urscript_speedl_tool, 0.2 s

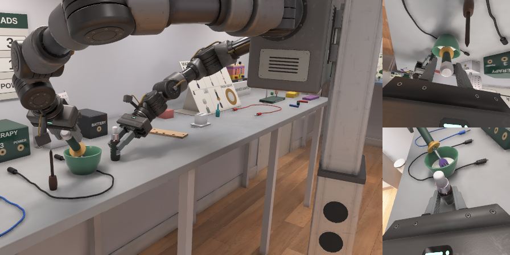R -228 352 1076, -51 52 -68, -80 0 60, 30. L -314 272 892, 8 71 70, -99 -4 16, 44. Base. Camera 403, 1 26 97, 100 -4 0

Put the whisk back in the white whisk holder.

speedl(in_tool([0.000, 0.000, 0.000, 0.00, 0.00, 0.00]), a=5) # right
rq_move(255) # right
speedl(in_tool([0.001, 0.000, 0.001, 0.00, 0.00, 0.00]), a=5) # left
rq_move(153) # left
set_base([0.000, 0.000, 0.00])
